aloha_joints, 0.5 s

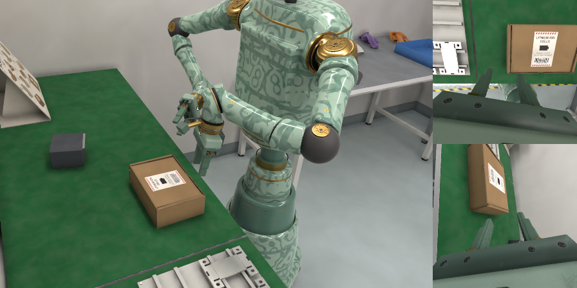R joints 57 59 -124 126 -48 -62 51, 335 -148 147, 77 56 -30, 32 8 95, 50. L joints 68 45 -77 118 97 -107 92, 417 173 210, 16 -3 -99, -23 -97 0, 50. Torso joints 427. Base. Camera 869 977 880, -45 -71 -54, -87 49 7
[1.184, 0.789, -1.352, 2.066, 1.696, -1.864, 1.598, 0.45, 0.987, 1.029, -2.165, 2.196, -0.837, -1.088, 0.886, 0.46, 0.427, 0.000, 0.000, 0.000]

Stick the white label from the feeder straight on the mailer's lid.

[1.183, 0.788, -1.352, 2.063, 1.694, -1.863, 1.595, 0.45, 0.996, 1.243, -2.143, 2.212, -1.073, -0.917, 0.997, 0.46, 0.428, 0.000, 0.000, 0.000]
